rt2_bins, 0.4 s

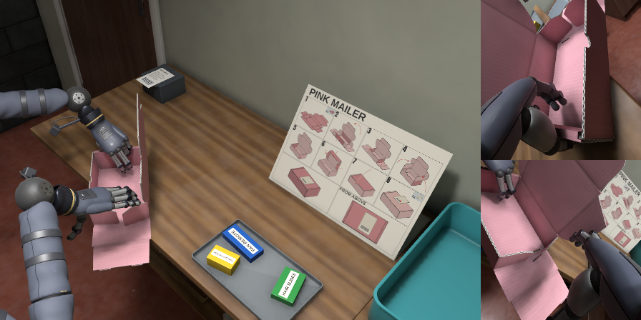R 492 -194 889, 9 -1 -100, 99 -12 9, 96, tips 15 -37 107, 21 130 107, 4 130 108, -13 131 105, -31 125 83. L 688 19 811, 24 -5 -97, 11 99 -2, 47, tips 14 -15 125, 24 -77 125, 6 -76 125, -10 -40 59, -22 -39 60. Base. Camera 160 -929 1750, 55 49 -67, 66 -75 0

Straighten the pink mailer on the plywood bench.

0 128 128 128 128 128 128 0 128 128 128 128 128 128 128 128 128 128 128 128 128 128 128 128 129 144 128 128 128 153 128 131 128 128 132 128 128 132 128 128 127 126 128 128 128 128 128 128
